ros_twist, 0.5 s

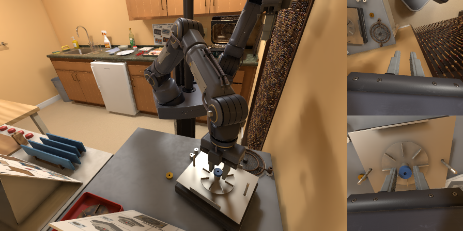R 605 -105 112, 0 0 -100, 82 57 0, 34. L 362 160 442, 0 0 -100, -61 79 0, 20. Base. Camera 884 -286 539, -82 15 -56, 22 97 -6

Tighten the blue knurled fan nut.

right_twist: {linear: {x: 0.001, y: 0.000, z: -0.001}, angular: {x: 0.00, y: 0.00, z: 2.10}}
right_gripper: {position: 0.034}
left_twist: {linear: {x: 0.000, y: -0.001, z: 0.000}, angular: {x: 0.00, y: 0.00, z: 0.00}}
left_gripper: {position: 0.020}
cmd_vel: {linear: {x: 0.000, y: 0.000}, angular: {z: 0.000}}
